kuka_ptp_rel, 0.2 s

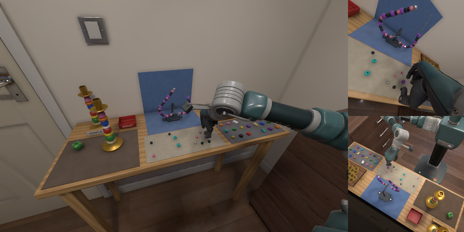R joints 116 74 -99 127 -110 87 -114, 470 -269 65, -1 -4 -100, 96 -27 0, 14, tips 17 26 107, 18 67 108, 6 44 74, -10 40 66, -22 39 59. Torso joints 443. Base. Head -18 33. Camera 136 -31 402, 79 -25 -55, -30 -95 0

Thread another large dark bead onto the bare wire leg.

PTP_REL {A1 -3.31, A2 1.56, A3 -1.42, A4 1.92, A5 -3.98, A6 -2.01, A7 5.00}
